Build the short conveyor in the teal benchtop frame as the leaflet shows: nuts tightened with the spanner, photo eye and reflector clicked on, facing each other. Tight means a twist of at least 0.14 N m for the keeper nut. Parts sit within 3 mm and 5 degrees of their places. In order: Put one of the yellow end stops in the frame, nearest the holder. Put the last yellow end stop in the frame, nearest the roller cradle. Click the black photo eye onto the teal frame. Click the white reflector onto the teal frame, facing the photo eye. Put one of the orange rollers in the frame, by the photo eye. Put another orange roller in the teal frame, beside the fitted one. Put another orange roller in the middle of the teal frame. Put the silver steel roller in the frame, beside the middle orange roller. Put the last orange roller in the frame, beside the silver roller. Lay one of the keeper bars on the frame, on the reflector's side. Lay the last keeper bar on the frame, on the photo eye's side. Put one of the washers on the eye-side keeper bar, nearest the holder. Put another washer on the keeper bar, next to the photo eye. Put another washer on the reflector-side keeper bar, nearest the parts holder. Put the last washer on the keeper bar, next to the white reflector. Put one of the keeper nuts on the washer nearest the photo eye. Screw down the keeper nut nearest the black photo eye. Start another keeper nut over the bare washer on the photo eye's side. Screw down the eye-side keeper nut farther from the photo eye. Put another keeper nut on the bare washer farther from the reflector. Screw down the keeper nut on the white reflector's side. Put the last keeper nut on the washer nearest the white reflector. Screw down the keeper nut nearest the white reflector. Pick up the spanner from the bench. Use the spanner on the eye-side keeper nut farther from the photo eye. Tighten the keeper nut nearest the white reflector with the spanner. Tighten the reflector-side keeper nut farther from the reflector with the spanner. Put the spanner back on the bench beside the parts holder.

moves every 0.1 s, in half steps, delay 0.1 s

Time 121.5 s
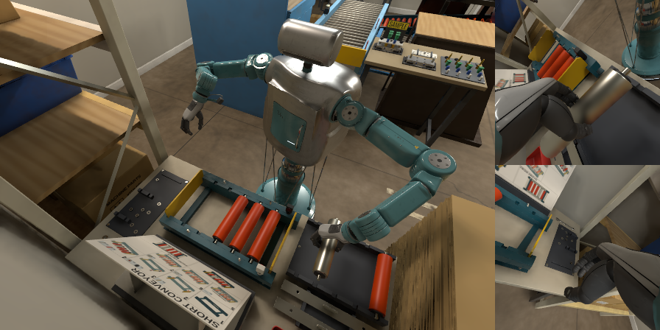C550 R442677453500600501423501436034t515523624i521571625m504572625e449652537 L570702332513598483587480454043t515482624i521425625m504424625e642638365

L405464541502500506500
L403462542502502506500
L403466542502502506500
L403474542502500506500
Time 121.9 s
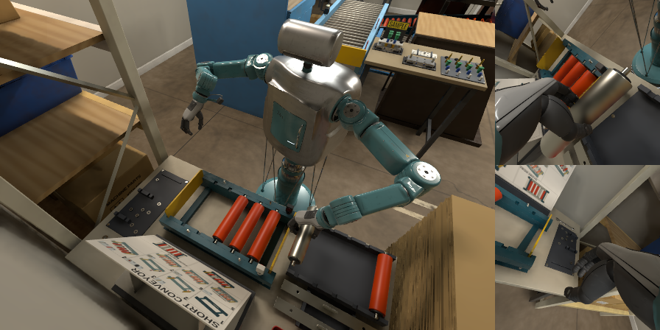C550 R442677453500600501423501436034t515523624i521571625m504572625e449652537 L549695341510598485587484453043t515482624i521425625m504424625e632646360

L403482542502500506500
L401494544502500506500
L401504544502500506500
L401510544502500506500
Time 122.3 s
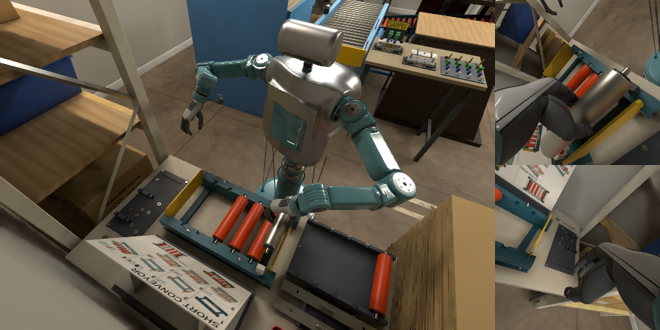C550 R442677453500600501423501436034t515523624i521571625m504572625e449652537 L528693350506599486588488453043t515482624i521425625m504424625e616653356

L401510544502500506500
L401512544502500506500e414520502
L401512544502500506500e415516507
L400510542502500506500e412514512
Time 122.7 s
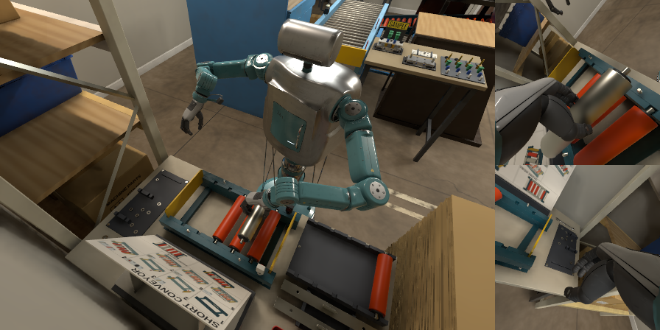C550 R442677453500600501423501436034t515523624i521571625m504572625e449652537 L507696359503599488588492453043t515483624i521425625m504424625e598659356

L400510542502500506500e411514518
L401512544502500506500e414512523
L403512542502500506500e416508529
L405518541502500506500e418508535
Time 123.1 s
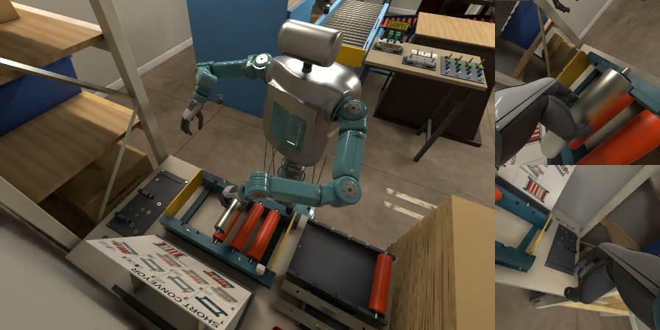C550 R442677453500600501423501436034t515523624i521571625m504572625e449652537 L486699368500600491588496453043t515483624i521425625m504424625e579662359

L411528539502500506500e425510538
L434544530e445516534
L460550517501500504500t503458485e469520528
L482546507e488520517
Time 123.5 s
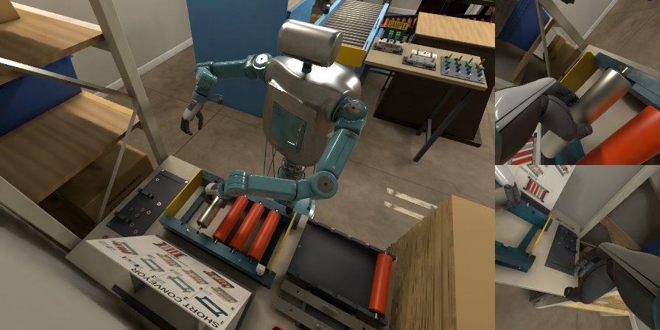C550 R442678453501600501423501436034t515523624i521571625m504572625e449653537 L470706376497600492588499453043t515483624i521425625m504424625e563664367

L496534501e499514508
L500518500498500501500
hold
hold
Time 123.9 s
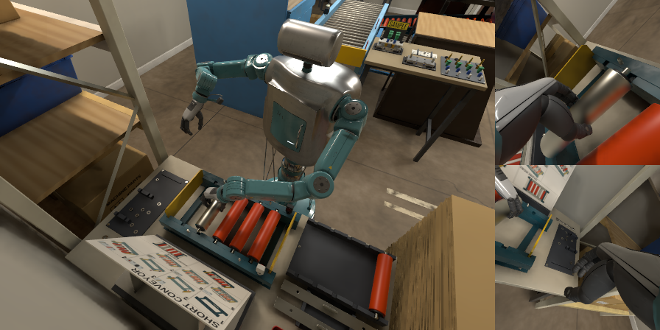C550 R442677453501600501423501436034t515523624i521571625m504572625e449652537 L468713376496600492588500453043t515483624i521425625m504424625e561667370

hold
hold
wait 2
L500500500
L500504500
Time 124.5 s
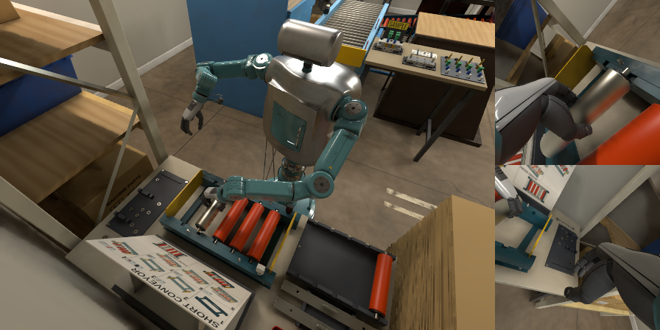C550 R442678453501600501423501436034t515523624i521571625m504572625e449652537 L468713376496600492588500453043t515483624i521425625m504424625e561667370

L501508502
L501508502498500501500
L501508502
L500508500
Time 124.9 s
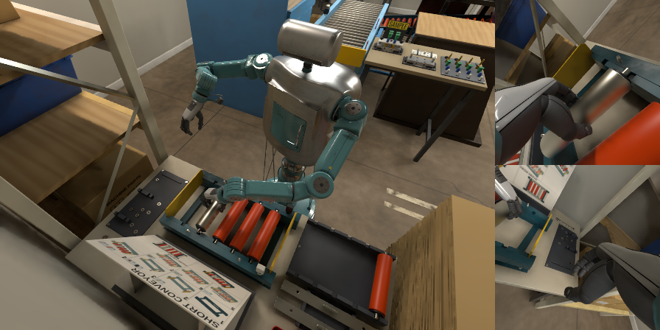C550 R442678453501600501423501436034t515523624i521571625m504572625e449652537 L468715376495600492588500453043t515483624i521425625m504424625e561668370

L500510500
L500508500
L500508500
L500508500
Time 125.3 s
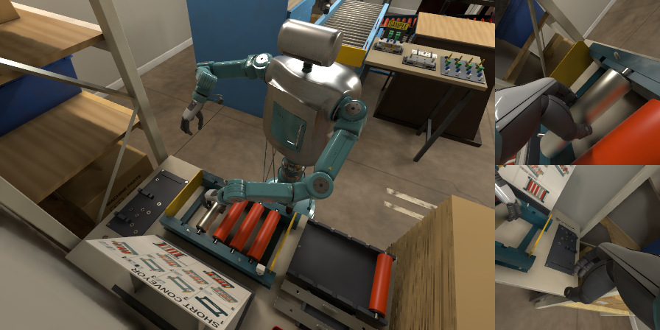C550 R442678453501600501423501436034t515523624i521571625m504572625e449652537 L468717376495600491588500453043t515483624i521425625m504424625e562669371

L501508502
L501508502
hold
L500502500
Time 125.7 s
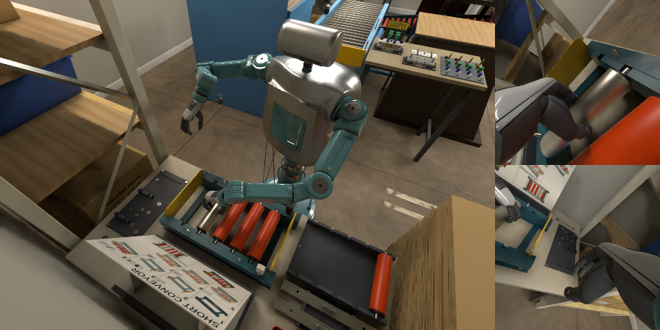C550 R442678453501600501423501436034t515523624i521571625m504572625e449652537 L468720376495600491588500453043t515483624i521425625m504424625e562670371

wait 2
L500504500t501473493i500517496m501510497
Lt500495500i500503500m500502500
L500502500t500501500i500499500m500499500
Lt500501500i500498500m500498500
Lt500501500i500498500m500498500
Lt500501500i500498500m500498500
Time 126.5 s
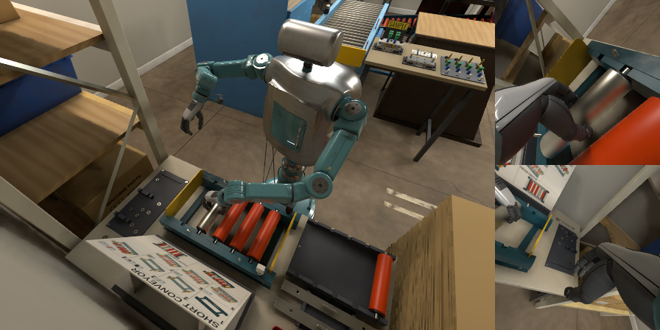C550 R442678453501600501423501436034t515523624i521571625m504572625e449652537 L468720376495600491588500453047t515486624i521423625m504423625e561670371

Lt500507499i500493500m500493500
Lt500507500i500492500m500492500
Lt501505500i500495500m500495500
Lt501501500
